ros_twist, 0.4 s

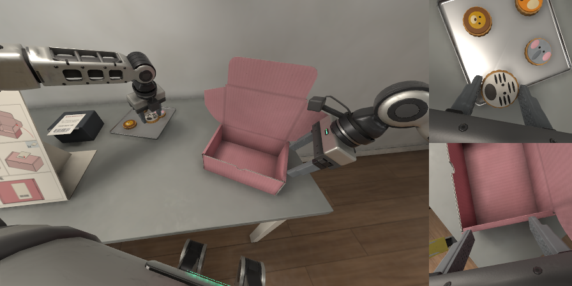R 394 -130 108, 6 41 -91, 99 -14 0, 84. L 499 380 76, 16 29 -94, 88 -47 0, 55. Base. Head 15 48. Camera 117 20 422, 65 17 -74, 25 -97 0

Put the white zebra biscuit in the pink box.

right_twist: {linear: {x: 0.000, y: 0.000, z: 0.000}, angular: {x: 0.00, y: 0.00, z: 0.00}}
right_gripper: {position: 0.084}
left_twist: {linear: {x: -0.040, y: -0.263, z: 0.044}, angular: {x: 0.01, y: -0.01, z: -0.57}}
left_gripper: {position: 0.053}
cmd_vel: {linear: {x: 0.000, y: 0.000}, angular: {z: 0.000}}
head: {pan: 0.00, tilt: 0.00}
